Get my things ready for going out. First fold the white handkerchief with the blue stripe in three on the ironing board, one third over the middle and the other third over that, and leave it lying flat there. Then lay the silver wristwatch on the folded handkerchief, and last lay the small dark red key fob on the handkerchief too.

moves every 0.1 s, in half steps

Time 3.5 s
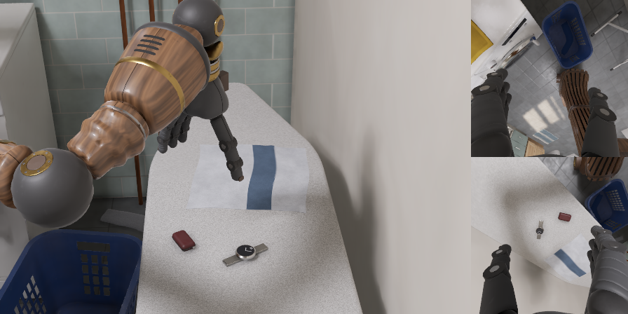C533 R487663506500600500426500567126t500425645i523574647m500574647r477574647e444630436 L323670661500600500574500433126t500576645i523426647m500426647r477426647e258570624

hold
Ri500503499r500503499
Ri500511495r500511495
Ri500517491r500517491
Ri500520489r500520489
hold
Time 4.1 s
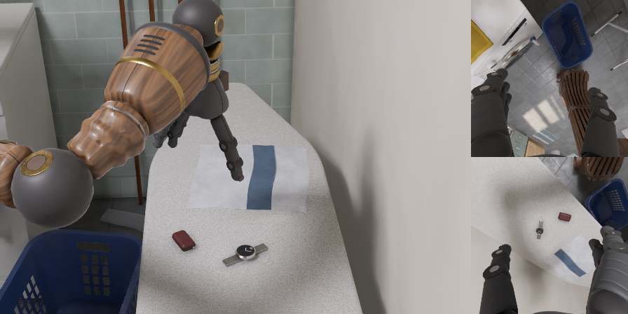C533 R487663506500600500426500567126t500425645i523589640m500574647r477589640e444630436 L323670661500600500574500433126t500576645i523426647m500426647r477426647e258570624

Ri500513490r500513490
Ri500507494r500507494
Ri500504497r500504497
Rt500501500i500505496m500499500r500505496
R499492497t500509500m500491500
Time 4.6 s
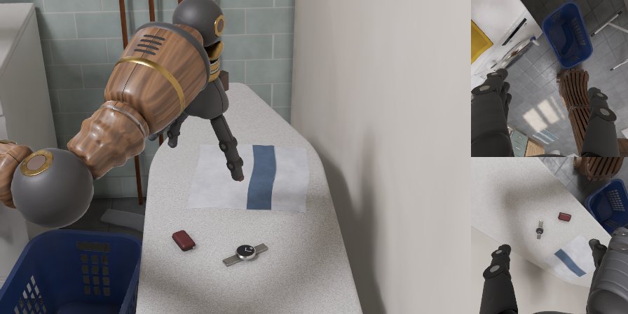C533 R487663506500600500426500567126t500424645i523600632m500573647r477600632e444630436 L323670661500600500574500433126t500576645i523426647m500426647r477426647e258570624

R499480497t500512500m500488500
R499480502t500511500m500489500
Rt500509499m500490499
Rt500508499m500489499
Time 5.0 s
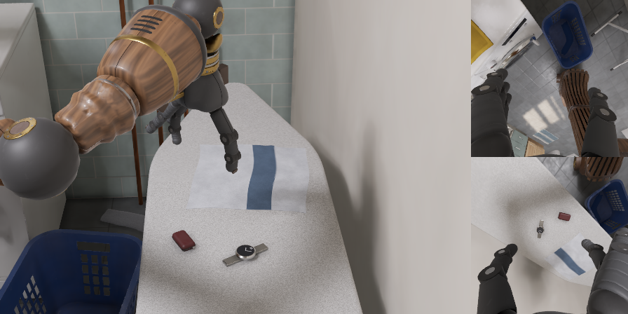C533 R487660506500600500426500567106t500437645i523601631m500560647r477601631e442619435 L322670661500600500574500433126t500576645i523426647m500426647r477426647e258570624

Rt500507500m500489500
Rt500506500m500488500
Rt500507500m500487500
Rt500508500m500488500
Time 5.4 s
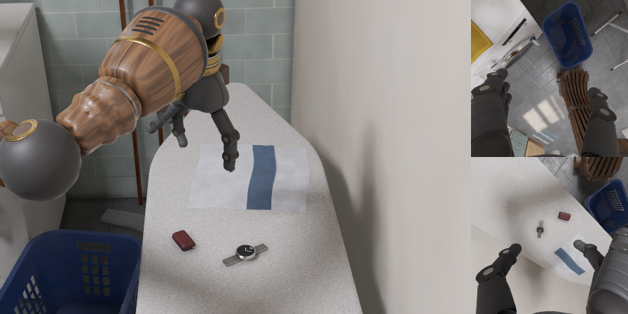C533 R487660506500600500426500567085t500444645i523601631m500546647r477601631e442619435 L323670661500600500574500433126t500576645i523426647m500426647r477426647e258570624

R498498499t500509500m500488500
R498498499t500509500m500488500
Rt500509500m500488500
Rt500509500m500488500
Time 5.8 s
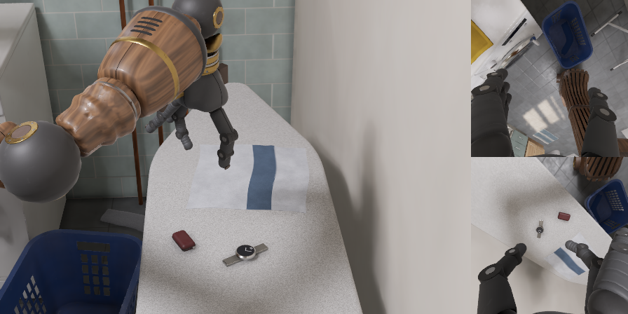C533 R487660506500600500426500567062t500453645i523601631m500532647r477601631e442620435 L323670661500600500574500433126t500576645i523426647m500426647r477426647e258570624

Rt500509500m500489500
Rt500510500m500495500 L498498499
R500490500t500511500m500495500e500494500 L500490500e500492500
R501476498t500512500e500478500 L500476500e500476500
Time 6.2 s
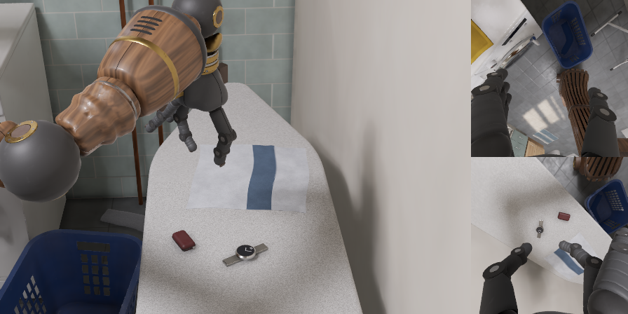C533 R487659506500600500426500567043t500463645i523601631m500523647r477601631e442619435 L323669661500600500574500433126t500576645i523426647m500426647r477426647e258569624

R501462498t500512500e498458499 L500462500e500464500
R498452499t500503499m500498499e495438502 L498450499e498458495
R497452501t500507498i500500499m500489497r500500499e495440502 L498452499e498458495
R499458502t500514495i500497502m500478491r500497502e498456499 L498460499e500460500
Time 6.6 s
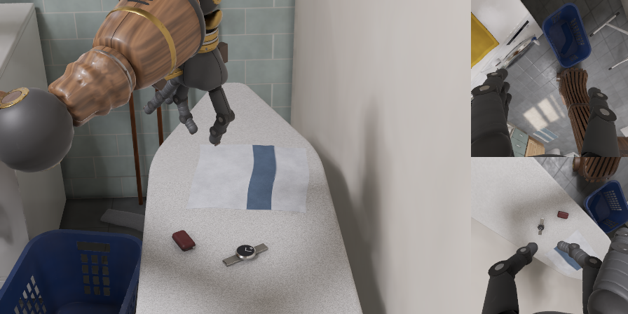C533 R487649506500600500426500567030t500471645i523601631m500519646r477601631e441607435 L323659661500600500574500433126t500576645i523426647m500426647r477426647e258560623

R502458501t500505500i500502498m500502501r500502498e500460500 L500458500e500458500
R503458499t500503501e500458500 L502456501e500458500
R501460498e500462500 L500460500e500460500
R498462499i500504496r500504496e503468499 L498464499e501462503
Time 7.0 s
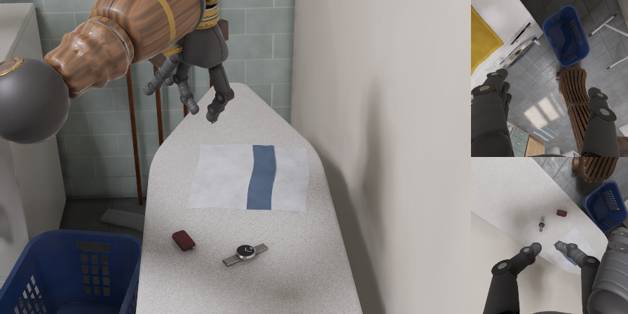C533 R487640506500600500426500567023t500478644i523600632m500519646r477600632e441598435 L323650661500600500574500433126t500576645i523426647m500426647r477426647e258551623

R497470501i500504496r500504496e507490499 L498472499e502464508
L499486497
R500498500i500504496r500504496 L498498499
R500500500
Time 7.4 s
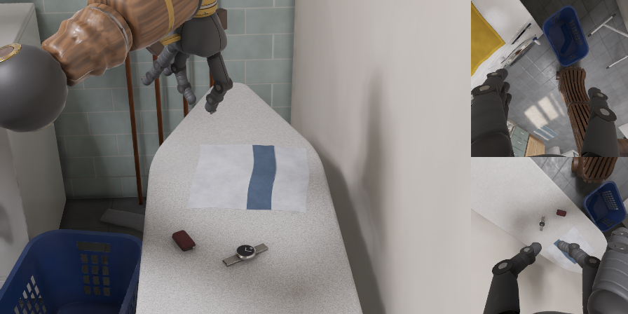C533 R487636505500600500426500567026t500477645i523599632m500521647r477599632e442596435 L323647661500600500574500433126t500576645i523426647m500426647r477426647e258547624

hold
hold
hold
hold
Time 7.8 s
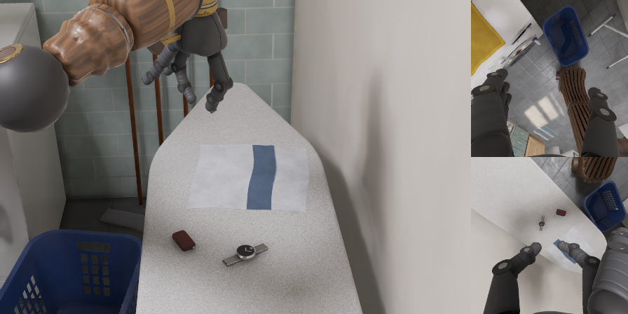C533 R487636506500600500426500567026t500478645i523599632m500521647r477599632e442595435 L322647661500600500574500433126t500576645i523426647m500426647r477426647e257547624

R502500501502498501500
R502502505503496499500
R500504509504496500500
R501506512507494499500
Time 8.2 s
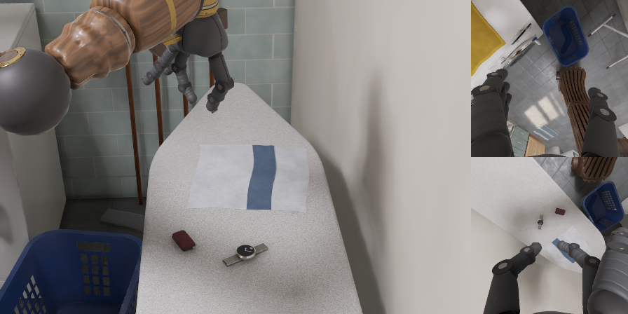C533 R487637507500600502424499565026t500478645i523599632m500521647r477599632e442597435 L323647661500600500574500433126t500576645i523426647m500426647r477426647e258547624

R500506516507490499500 L500498500
R501508519509488500500
R503508524512488499500
R503508529514486499500 L498500499
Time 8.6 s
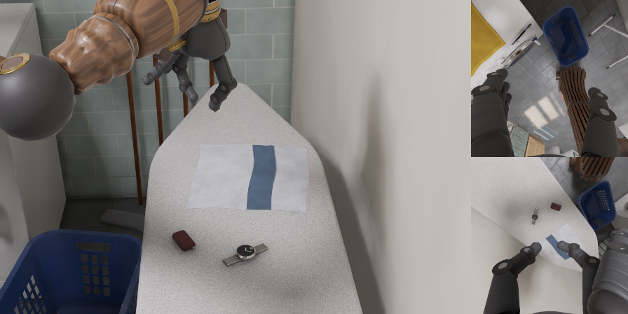C533 R488639511500600508420495559026t500478645i523599632m500521647r477599632e443598436 L323647661500600500574500433126t500576645i523426647m500426647r477426647e258547624

R501508528515484497500
R501510532515482497500 L499498497
R503512536518482496500 L503500499
R503510540519480494500e508536502
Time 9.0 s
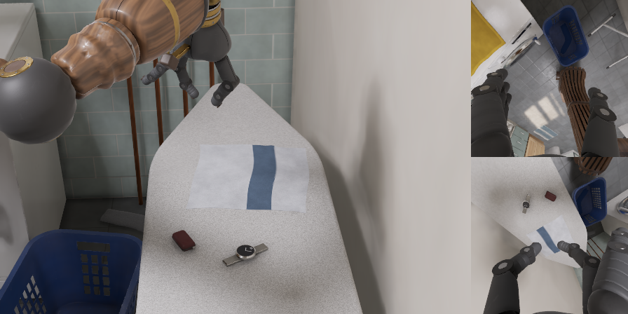C533 R488641519500598521412490546026t500478645i523599632m500521647r477599632e444603436 L322647661500600500574500433126t500576645i523426647m500426647r477426647e258546623

R505510546522478494500e505510503
R504508543522478494500e504510502
R500506546524478493500e507524504
R500504550525478491500e504526502 L498498499
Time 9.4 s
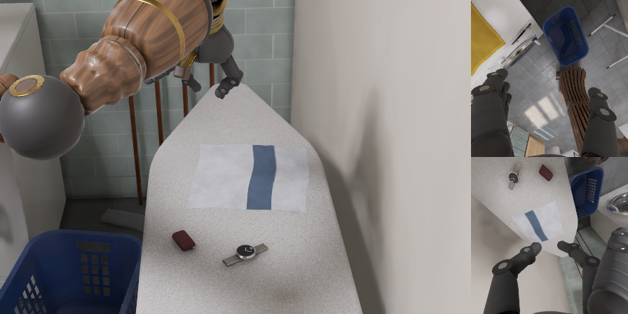C533 R489643528500594535405488530026t500478645i523599632m500521647r477599632e445606437 L323647661500600500574500433126t500576645i523426647m500426647r477426647e258546624

R503504554526478489500e500502500 L500498500
R506502556527478487500e500500500
R505498553531478485500e504516502 Le499500502
R505496553532478483500e504524502
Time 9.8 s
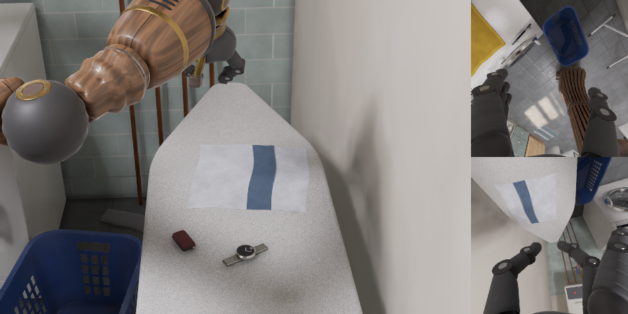C533 R490644542500583556401494509026t500478645i523599632m500521647r477599632e445608437 L323647661500600500574500433126t500576645i523426647m500426647r477426647e258546624

R505492550531480480500e503524499
R506488551532482479500e503524499
R510490553533482477500e506572510
R514486553534484475500e507572508
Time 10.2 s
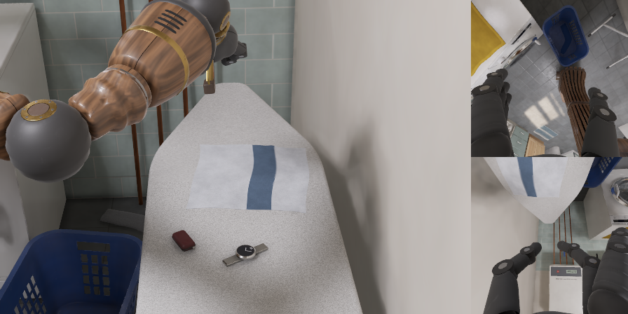C533 R491641553502567574401510494026t500478645i523599632m500521647r477599632e446617438 L323646661500600500574500433126t500576645i523426647m500426647r477426647e258547624

R516482550535488473500e501534503
R517482541534494471500e497508501
R518478535533496468500
R521474528532500465500
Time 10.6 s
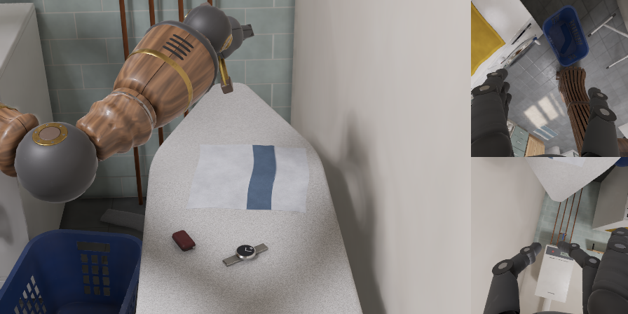C533 R495638563508547588405530493026t500478645i523599632m500521647r477599632e446623439 L323647661500600500574500433126t500576645i523426647m500426647r477426647e258547624

R528476524531504464500
R531478519529508463500
R535478512528512465500
R538480502524516463500
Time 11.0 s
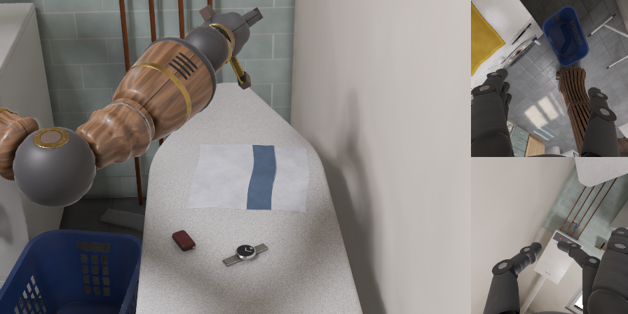C533 R502631568523519595419558508026t500478645i523599632m500521647r477599632e445625438 L323647661500600500574500433126t500576645i523426647m500426647r477426647e258547624

R539480496523520462500
R539482487520526463500
R542486477517530464500 L498498499
R547492468515536465500 L502500501
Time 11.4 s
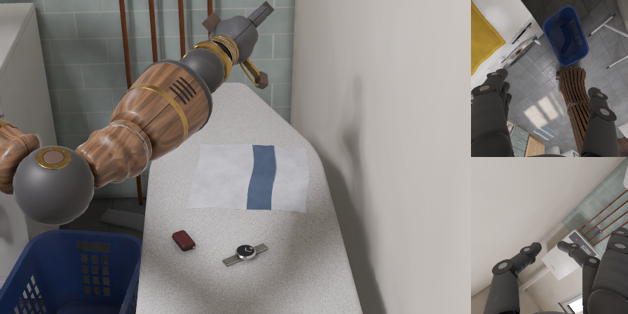C533 R511627565542495590442575531026t500478645i523599632m500521647r477599632e444632439 L322646661500600500574500433126t500576645i523426647m500426647r477426647e257547623

R551500461509540466500
R551508452505544471500 L504500502
R547512443501546473500
R540518435495550477500
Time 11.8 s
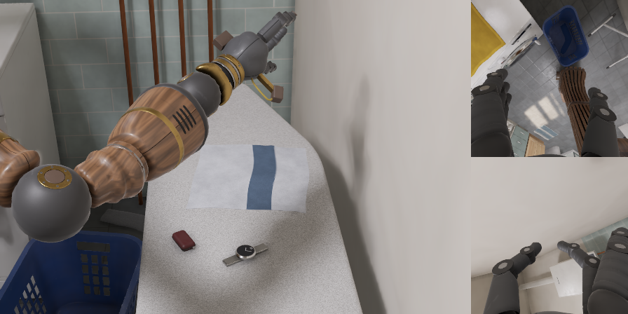C533 R523628555566479572474584548026t500478645i523599632m500521647r477599632e442638438 L323647661500600500574500433126t500576645i523426647m500426647r477426647e258546624

R536522429491552479500
R534532425486554483500
R530540420482556488500
R523548415479558493500
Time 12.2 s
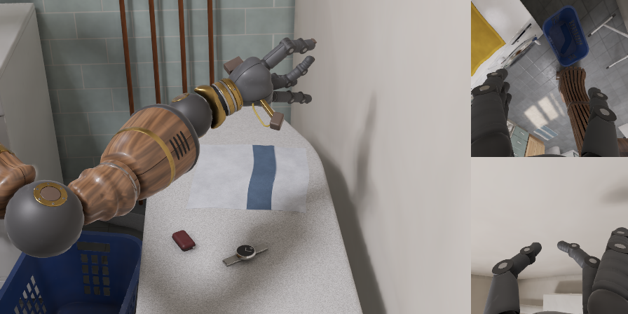C533 R532635538587475543505590543026t500478645i523599632m500521647r477599632e439644438 L323647661500600500574500433126t500576645i523426647m500426647r477426647e258547624

R514552407475558496500
R505556403472558501500
R499558402471560507500 L498498499
R492558405472560510500 L500500500
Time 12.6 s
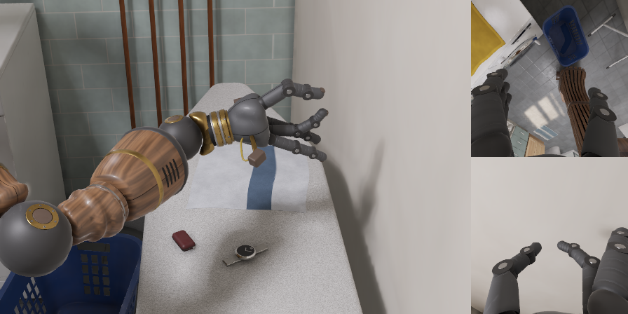C533 R534646518597479511518596521026t500478645i523599632m500521647r477599632e435652437 L323646661500600500574500433126t500576645i523426647m500426647r477426647e258547624

R488552405478560511500
R484540405489562508500
R480524419501560503500
R480516441511552497500
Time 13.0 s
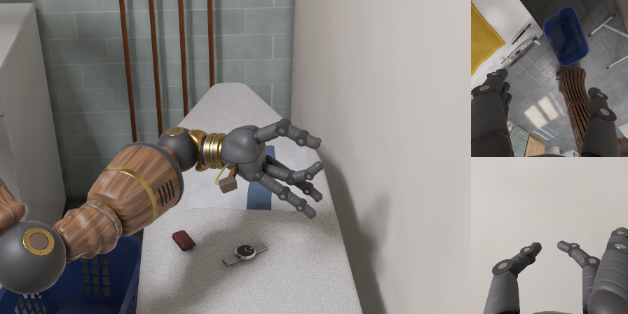C533 R530657494592485463515599499026t500478645i523599632m500521647r477599632e430665443 L323646661500600500574500433126t500576645i523426647m500426647r477426647e258547624

R479514463515546494500 L499500502
R474516477516544495500 L501500503
R469520490517542498500
R464524503516540500500
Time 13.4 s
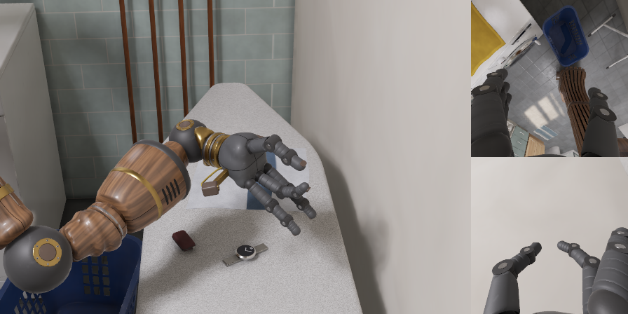C533 R524661487574489433518598505026t500478645i523599632m500521647r477599632e428679460 L323647661500600500574500433126t500576645i523426647m500426647r477426647e258546624

R460524515515538501500
R456522526516534504500
R457522538518532505500 L498500499
R461528551519528506500 L496500498
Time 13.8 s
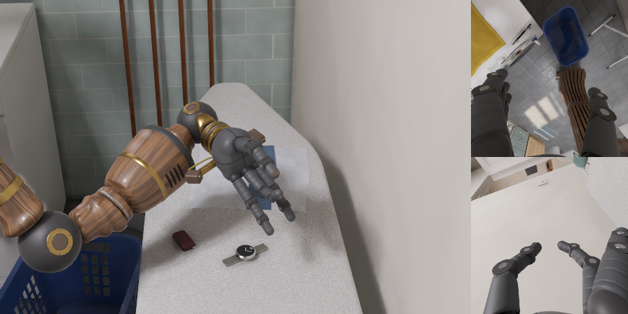C533 R514667493553501415518598512026t500478645i523599632m500521647r477599632e426686481 L323647661500600500574500433126t500576645i523426647m500426647r477426647e258546624

R471532562525520509500 L496498498
R490540569531512510500
R513552577536504508500 L504500500
R527560585541498509500
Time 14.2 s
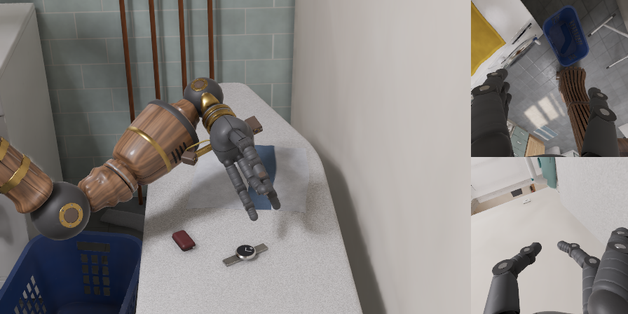C533 R511677509544524413513594532026t500478645i523599632m500521647r477599632e427686501 L322647661500600500574500433126t500576645i523426647m500426647r477426647e258546623

R529562589544496508500
R527556589544494508500
R519550590544494508500
R512546591542496507500
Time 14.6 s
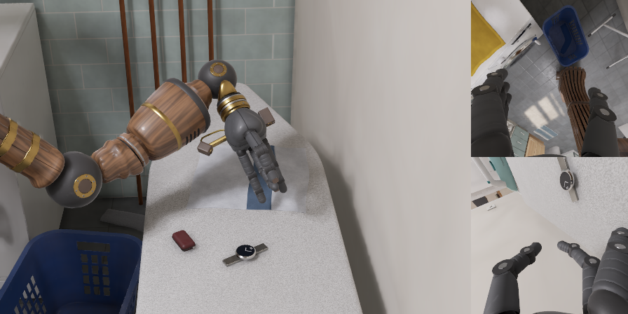C533 R517691529544553427506579561026t500478645i523599632m500521647r477599632e430680516 L323647661500600500574500433126t500576645i523426647m500426647r477426647e258546624

R507540592540498506500
R502534592539500508500
R496528591538500509500
R491522588535502510500
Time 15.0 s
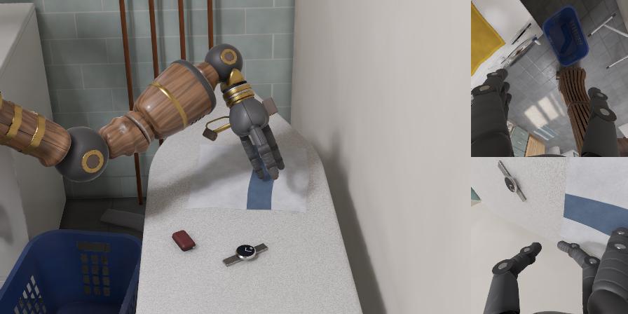C533 R518699550540574446503558581026t500478645i523599632m500521647r477599632e432674526 L323647661500600500574500433126t500576645i523426647m500426647r477426647e258547624

R487518586534504509500
R485512583532504508500
R482508579531504510500
R480504575528504511500
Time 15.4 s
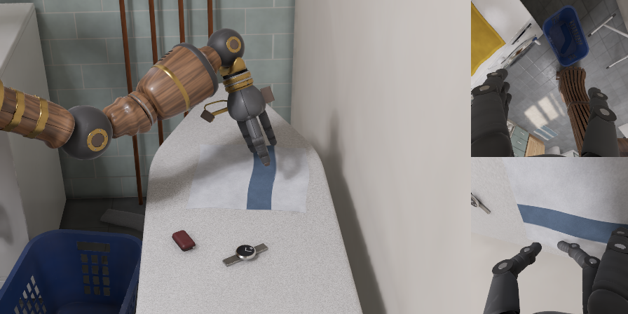C533 R514703570532588464502537593026t500478645i523599632m500521647r477599632e433667534 L323647661500600500574500433126t500576645i523426647m500426647r477426647e258547624

R479502568524504511500 L498498499
R478498565522504510500 L498498499
R477496563522506510500
R479496559520506509500 L499500502
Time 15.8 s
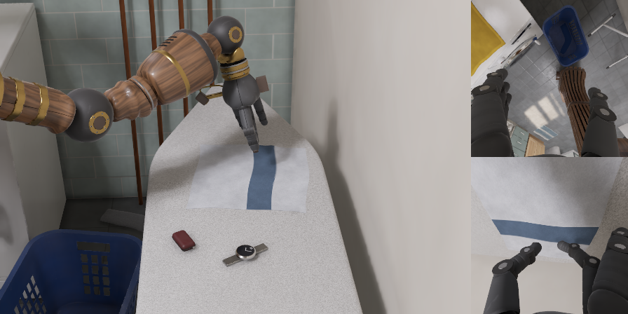C533 R509703585524595479504521598026t500478645i523599632m500521647r477599632e433662539 L323646661500600500574500433126t500576645i523426647m500426647r477426647e258547624

R481494551516504509500
R481492544514504508500
R483492536514504508500
R486494531512502507500
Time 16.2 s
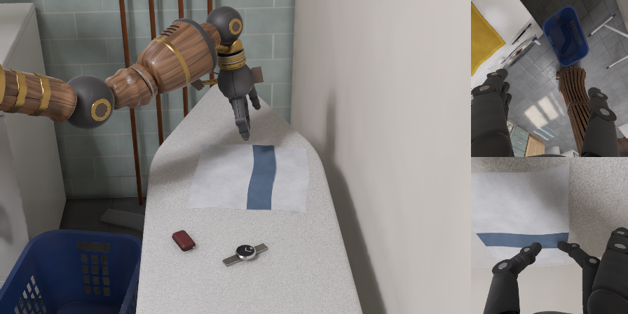C533 R505702595518598488506511599026t500478645i523599632m500521647r477599632e433658543 L323647661500600500574500433126t500576645i523426647m500426647r477426647e258547624

R488494526509502505500
R490496519507502504500
R491496516505502503500
R494496511504502502500
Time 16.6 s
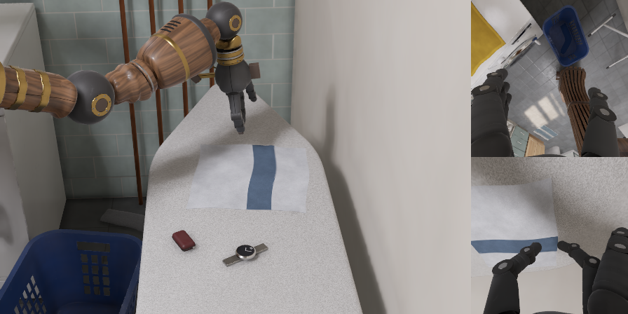C533 R503701601514599495508504600026t500478645i523599632m500521647r477599632e433656545 L323647661500600500574500433126t500576645i523426647m500426647r477426647e258547624

R497496505
hold
hold
hold
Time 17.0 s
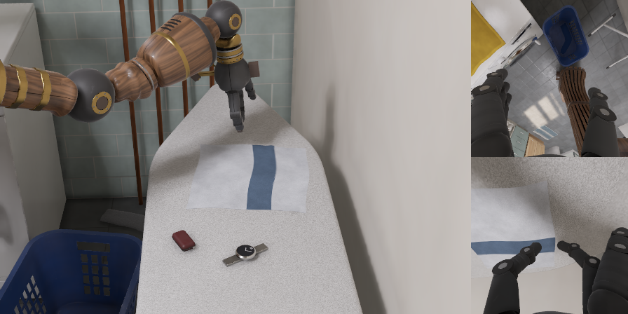C533 R502701602514599495508504600026t500478645i523599632m500521647r477599632e433656545 L323647661500600500574500433126t500576645i523426647m500426647r477426647e257547623

hold
hold
hold
R505502496
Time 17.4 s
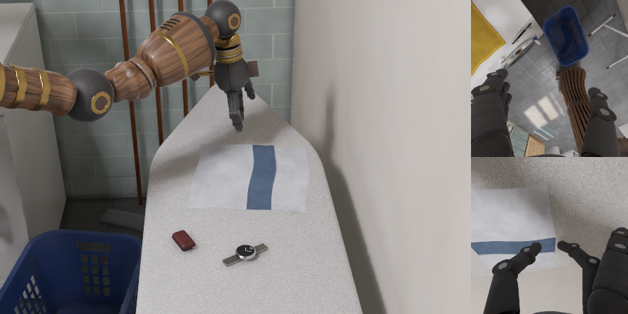C533 R502701602514599495508504600026t500478645i523599632m500521647r477599632e433656545 L322647661500600500574500433126t500576645i523426647m500426647r477426647e257547623

R505502496
R504500497
hold
hold
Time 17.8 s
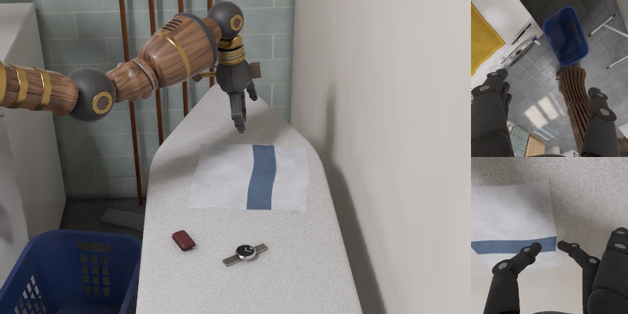C533 R503701601514599495508504600026t500478645i523599632m500521647r477599632e434655545 L323646661500600500574500433126t500576645i523426647m500426647r477426647e258546624

R496498503
R506508497
R533532481501500503500
R546546475
